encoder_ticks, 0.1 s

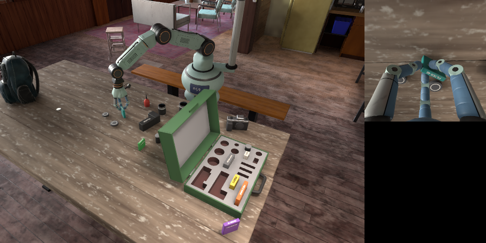R joints 43 57 64 7 54 -87, 448 -449 58, 0 0 -100, 77 64 0, 18, tips 0 -16 147, 16 9 147, -15 9 147. Torso joints 275. Base. Camera 1625 212 921, -78 -17 -60, -22 98 1
2542,2691,2771,2125,2663,1057,18,0,-16,147,16,9,147,-15,9,147,275,0,0,2048

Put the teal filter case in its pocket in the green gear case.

2542,2691,2771,2125,2663,1057,0,0,-13,146,12,7,147,-12,7,146,275,0,0,2048
